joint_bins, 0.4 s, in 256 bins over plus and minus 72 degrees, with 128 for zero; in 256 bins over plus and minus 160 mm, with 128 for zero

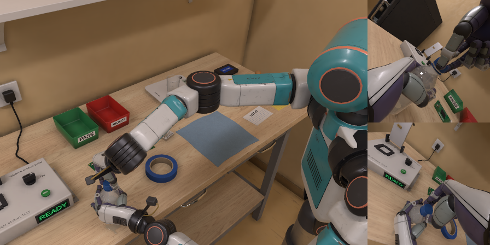R joints 88 1 -88 64 50 -104 110, 623 21 151, 1 -1 -100, 63 -78 1, 18, tips 2 27 122, 22 57 122, 5 61 125, -8 28 64, -17 31 57. L joints 25 16 -35 85 -17 -8 131, 640 -11 86, 44 -90 -2, -90 -44 -1, 11, tips 15 -29 119, 20 -62 121, 5 -48 120, -13 -56 119, -28 -89 104. Torso joints 471. Camera 418 619 866, 0 -78 -63, -100 -5 6

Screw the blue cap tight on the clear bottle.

128 128 128 128 128 128 128 7 127 128 129 128 128 128 128 128 128 128 128 128 128 128 128 128 128 128 128 128 128 128 0 128 128 128 128 128 128 128 128 128 128 128 128 128 128 128 128
